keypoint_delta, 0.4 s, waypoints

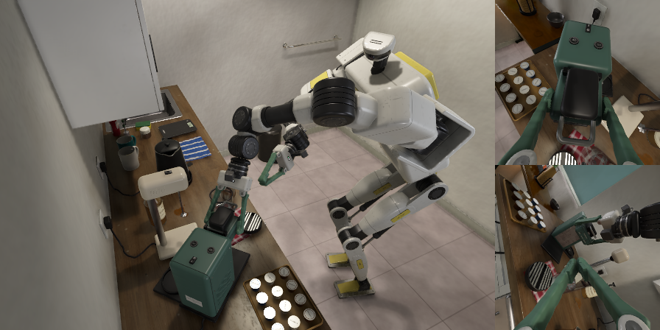R 42 724 844, -59 17 -79, -37 -93 8, 0. L -90 719 637, -26 77 -58, -91 0 41, 95. Camera 916, -1 61 79, 100 2 0

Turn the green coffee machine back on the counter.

R498502498501504500497496501 L473508469504499503481498499
